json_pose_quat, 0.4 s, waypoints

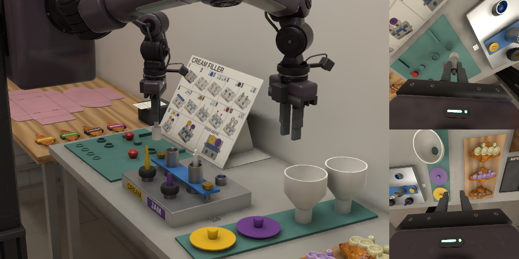R 475 -360 1145, 0 0 -100, 1 -100 0, 28. L 453 262 1010, 0 0 -100, -63 -78 0, 13. Base. Camera -366 -1400 1613, 47 82 -33, 87 -50 -1
{"right": {"position": [0.475, -0.360, 1.145], "rotation": [0.000, -1.000, -0.005, -0.002], "gripper": 0.028}, "left": {"position": [0.453, 0.262, 1.010], "rotation": [0.001, -0.943, 0.332, 0.000], "gripper": 0.013}, "base": [0.000, 0.000, 0.000]}

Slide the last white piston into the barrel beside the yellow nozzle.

{"right": {"position": [0.475, -0.361, 1.145]}, "left": {"position": [0.418, 0.114, 1.066], "rotation": [0.000, -0.943, 0.332, 0.000], "gripper": 0.000}}
